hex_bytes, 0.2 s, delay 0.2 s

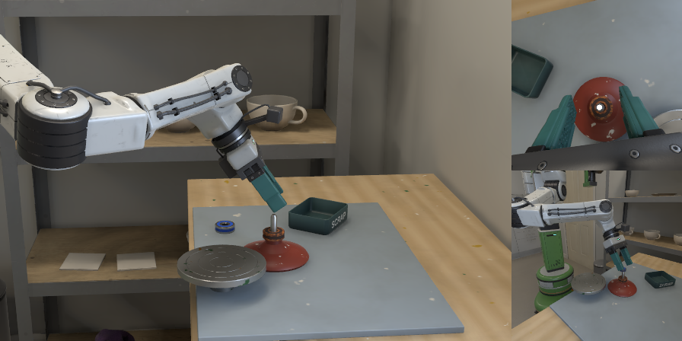R 38 474 1329, 56 82 3, 6 0 -100, 56. Camera 605, 0 30 95, 100 -1 0

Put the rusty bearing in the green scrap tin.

7687F98E9800800801669
